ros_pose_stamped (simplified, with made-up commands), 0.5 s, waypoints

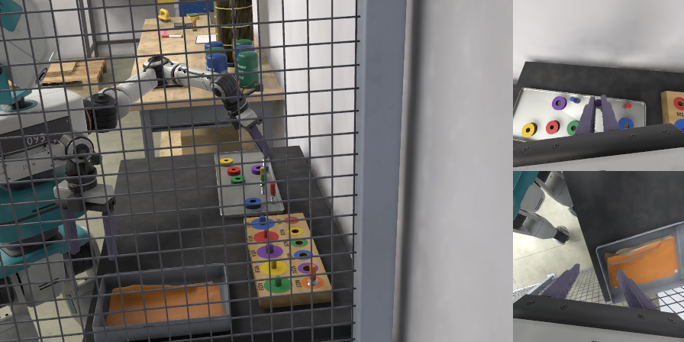R 420 -25 989, 0 0 -100, 88 47 0, 90. L 278 661 992, 18 43 -88, 92 -38 0, 14. Base. Camera 1691 -635 1756, -69 61 -40, 68 73 -5
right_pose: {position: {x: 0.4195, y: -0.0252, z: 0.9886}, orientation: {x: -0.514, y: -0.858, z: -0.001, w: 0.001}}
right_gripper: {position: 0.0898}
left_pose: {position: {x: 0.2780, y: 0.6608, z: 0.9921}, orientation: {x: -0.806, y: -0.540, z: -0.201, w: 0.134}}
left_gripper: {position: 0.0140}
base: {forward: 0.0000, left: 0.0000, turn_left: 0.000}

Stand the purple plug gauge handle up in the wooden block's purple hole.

right_pose: {position: {x: 0.4196, y: -0.0253, z: 0.9885}, orientation: {x: -0.514, y: -0.858, z: -0.001, w: 0.002}}
left_pose: {position: {x: 0.4368, y: 0.5605, z: 0.9930}, orientation: {x: -0.892, y: -0.381, z: -0.224, w: 0.093}}
left_gripper: {position: 0.0002}
